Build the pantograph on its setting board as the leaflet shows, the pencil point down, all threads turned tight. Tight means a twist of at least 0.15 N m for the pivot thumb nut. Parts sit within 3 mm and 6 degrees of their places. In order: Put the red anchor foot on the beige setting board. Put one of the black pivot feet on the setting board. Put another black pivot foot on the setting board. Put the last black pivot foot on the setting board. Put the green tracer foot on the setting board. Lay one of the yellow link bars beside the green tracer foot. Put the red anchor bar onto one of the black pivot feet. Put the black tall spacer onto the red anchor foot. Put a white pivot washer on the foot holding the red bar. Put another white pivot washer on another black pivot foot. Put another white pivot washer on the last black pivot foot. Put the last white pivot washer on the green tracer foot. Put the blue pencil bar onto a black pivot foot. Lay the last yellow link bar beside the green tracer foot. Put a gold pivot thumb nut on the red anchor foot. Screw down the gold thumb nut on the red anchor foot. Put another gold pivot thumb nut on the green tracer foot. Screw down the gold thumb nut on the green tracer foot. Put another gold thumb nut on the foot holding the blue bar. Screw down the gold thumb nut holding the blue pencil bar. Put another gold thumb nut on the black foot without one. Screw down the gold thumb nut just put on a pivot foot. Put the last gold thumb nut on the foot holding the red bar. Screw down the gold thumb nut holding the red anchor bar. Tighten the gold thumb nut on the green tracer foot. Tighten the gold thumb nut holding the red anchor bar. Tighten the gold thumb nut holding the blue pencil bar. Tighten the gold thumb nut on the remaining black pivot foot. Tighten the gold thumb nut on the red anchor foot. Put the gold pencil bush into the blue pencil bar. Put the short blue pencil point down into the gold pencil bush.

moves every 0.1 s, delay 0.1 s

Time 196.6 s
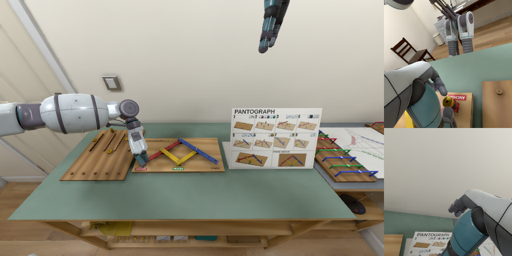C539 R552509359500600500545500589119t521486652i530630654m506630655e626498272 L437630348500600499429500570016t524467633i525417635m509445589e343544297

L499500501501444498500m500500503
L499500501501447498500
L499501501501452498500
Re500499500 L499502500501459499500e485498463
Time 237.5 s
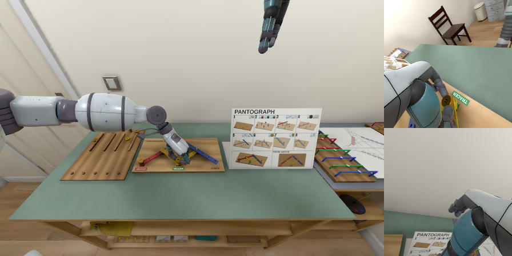C539 R552509359500600500545500589119t521486652i530630654m506630655e626498272 L483632349501600504421499561011t525465633i527423635m509444581e367544324

L502501498500551502500t500493498i501506498m500500498e543500533
L501502497500552503500i501507497
L501501497501552503500e545498529
L500501497501552503500
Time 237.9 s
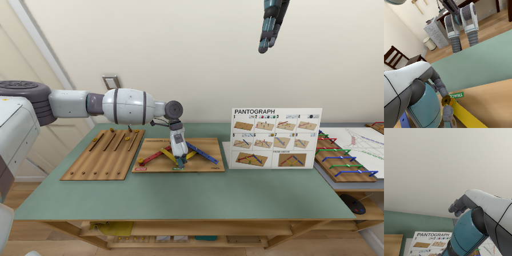C539 R552509359500600500545500589119t521486652i530630654m506630655e626498272 L484631347503600504479497598010t524465633i527424634m509444579e383544336

L500501498501552503500i501506498e543494523
L499501498501552503500
L498501498501552503500e538491517
L498501498501551503500
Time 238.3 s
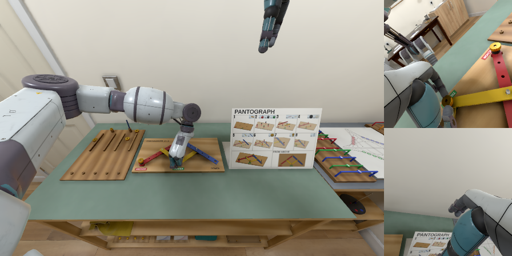C539 R552509359500600500545500589119t521486652i530630654m506630655e626498272 L483632346503600502548496588010t524464634i527424634m509444579e398543344

L498500499502549503500e525491510
L498500499502542502500
L498500499502533502500e514490505
L498501500501519501500
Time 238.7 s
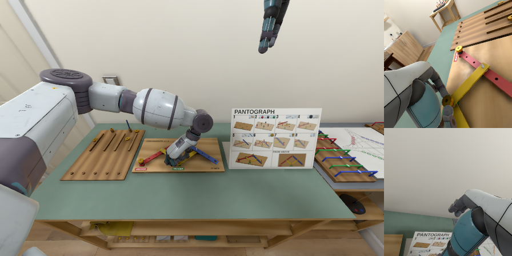C539 R552509359500600500545500589119t521486652i530630654m506630655e626498272 L483632346503600502589497546010t524464634i527424634m509444579e405540347

hold
Li501505498
Lt500496498i501502499
Lt500497499m500500501
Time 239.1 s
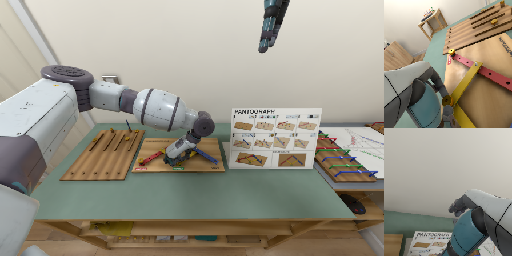C539 R552509359500600500545500589119t521486652i530630654m506630655e626498272 L483632346503600502591497541010t524464634i527424635m509444579e406539347

Lt500499500i500501500
Lt500500501i500501500m500500499
L500501500500499500500t500501500m500500499
L500501500500498500500i500500499
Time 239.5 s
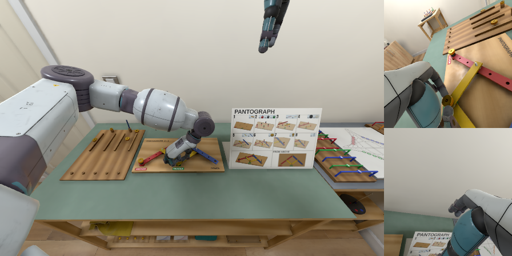C539 R552509359500600500545500589119t521486652i530630654m506630655e626498272 L483632346502600502591497541012t524465634i527423635m509444579e406539347

L501500500500491500500t500501499i499499499
L501498501500480501500t500501500i499498500
L502497502500466501500t500504500i499496500
L502496503500454500500e484505494
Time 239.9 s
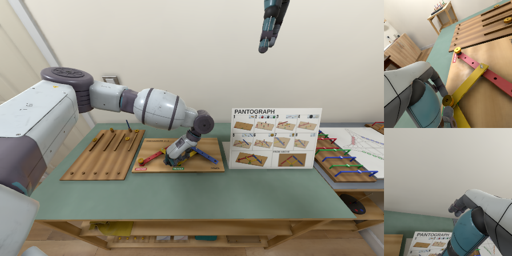C539 R552509359500600500545500589119t521486652i530630654m506630655e626498272 L483631346501600503578497563014t524467634i526421634m509444579e404540346

L501497503499446500500t500502500m500500502e474505490
L501498503499443500500t500499500i500498501m500501507
L500499503499443499500t500498500e462506483
L500499503499443499500m500500507
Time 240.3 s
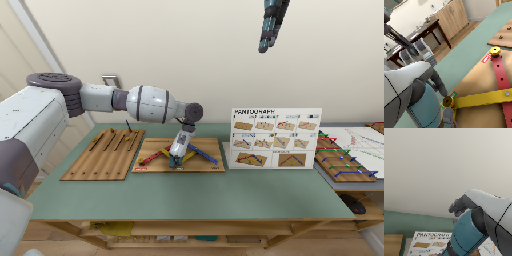C539 R552509359500600500545500589119t521486652i530630654m506630655e626498272 L483630347498600502514498599017t524468634i526418635m509445584e394543342

L499498503499443498500m500500507e452501474
L499499503499443498500m500500507
L498500502500443498500
L498501501500443499500e449499463
